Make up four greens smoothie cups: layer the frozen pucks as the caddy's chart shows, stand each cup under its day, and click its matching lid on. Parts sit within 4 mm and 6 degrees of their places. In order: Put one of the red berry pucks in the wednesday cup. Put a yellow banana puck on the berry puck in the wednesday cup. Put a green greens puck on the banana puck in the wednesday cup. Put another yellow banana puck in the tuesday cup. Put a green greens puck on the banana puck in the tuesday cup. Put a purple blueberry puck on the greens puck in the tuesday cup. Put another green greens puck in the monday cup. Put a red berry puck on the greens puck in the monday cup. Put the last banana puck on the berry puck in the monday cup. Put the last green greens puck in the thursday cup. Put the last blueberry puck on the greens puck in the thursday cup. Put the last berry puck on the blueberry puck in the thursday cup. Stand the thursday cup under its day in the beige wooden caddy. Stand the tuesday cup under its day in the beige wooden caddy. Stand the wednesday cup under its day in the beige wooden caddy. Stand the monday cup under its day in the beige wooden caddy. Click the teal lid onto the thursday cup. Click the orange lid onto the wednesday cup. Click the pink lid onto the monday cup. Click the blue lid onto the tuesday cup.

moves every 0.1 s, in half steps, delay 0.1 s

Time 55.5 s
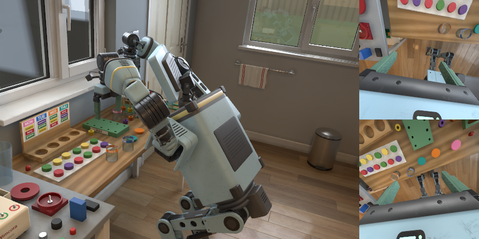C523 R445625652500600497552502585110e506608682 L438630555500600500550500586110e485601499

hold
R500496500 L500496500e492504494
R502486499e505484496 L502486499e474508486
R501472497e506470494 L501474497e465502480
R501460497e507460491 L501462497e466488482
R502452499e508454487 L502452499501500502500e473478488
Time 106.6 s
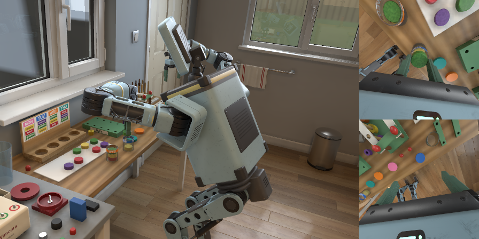C523 R500642741500600500565500576110e575606738 L448682622499600500467500594041e425616550

L505500502
hold
L501500502
hold
hold
hold
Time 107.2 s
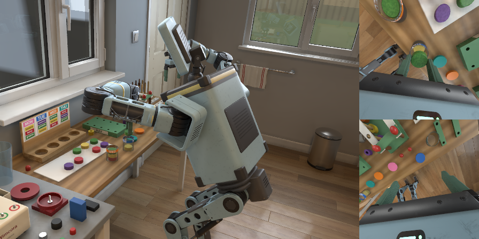C523 R500642741500600500565500576110e575606738 L449682623500600500467500594041e425616551

L500514500e500498500
L500528500
L502530499
L500526500
L500520500
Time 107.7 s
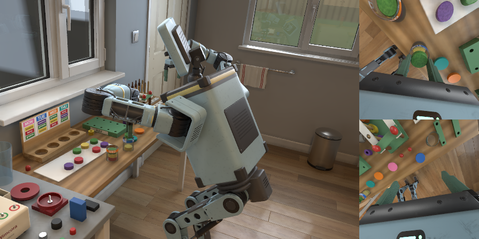C523 R500642741500600500565500576110e574607738 L449688623500600500467500594041e425618552

L500512500500500500510
L500504500500500500505
hold
L500500500
L500500500500500500461
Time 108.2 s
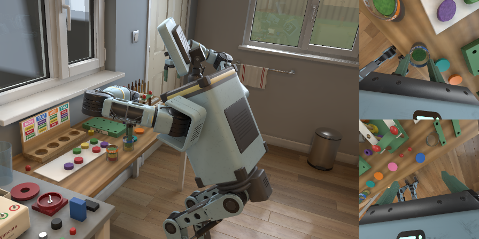C523 R500642741500600500565500576110e574607738 L449689623500600500467500594046e425619552

hold
hold
hold
hold
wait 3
L499526498
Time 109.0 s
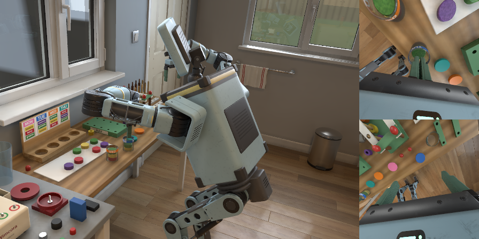C523 R500642741500600500565500576110e574607738 L449689623500600500467500594004e425619552

L496548495
L496548495
L497530499
L503514501
L503508503
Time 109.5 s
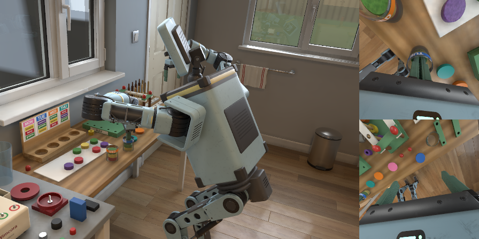C523 R500642741500600500565500576110e574607738 L448697622500600500467500594004e424623553

L504508505501500497500
L504508505
L503502501
L503490501
L501468502500500500500
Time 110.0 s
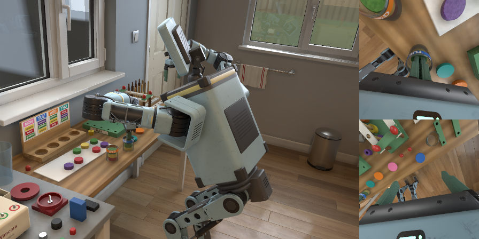C523 R500642741500600500565500576110e574607738 L449697623500600500467500594004e424624553

L498452501e502466495
L499460498e502472495
L500478500
hold
hold
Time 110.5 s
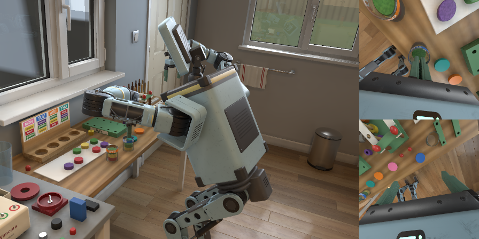C523 R500642741500600500565500576110e575606738 L449689623500600500467500594004e425619552

hold
L500482500
L500464500
L500462500
L500472500
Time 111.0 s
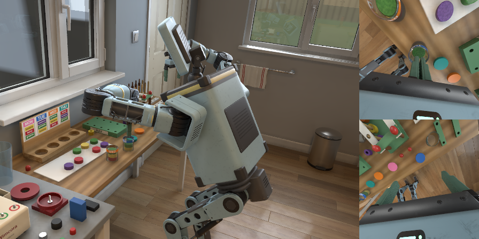C523 R500642741500600500565500576110e575606738 L449685623500600500467500594004e425617552

L500486500
L500496500
hold
hold
L500500500 B501501504
B503505515
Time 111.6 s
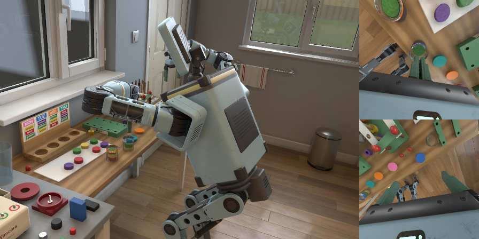C523 R500642741500600500565500576110e575606738 L449681623500600500467500594004e425615551

B506509531
B508514547
B510518558
B512521566
B512522570
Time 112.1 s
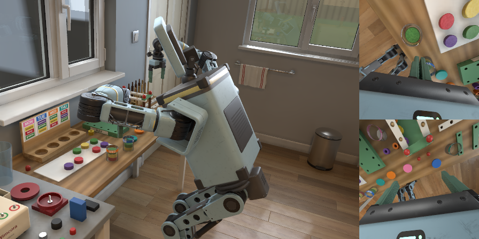C523 R467642724500600500551500586110e541606734 L438681598500600500451500587004e427615524

B512522569
B511520564
B509517554
B507512541
B505507526
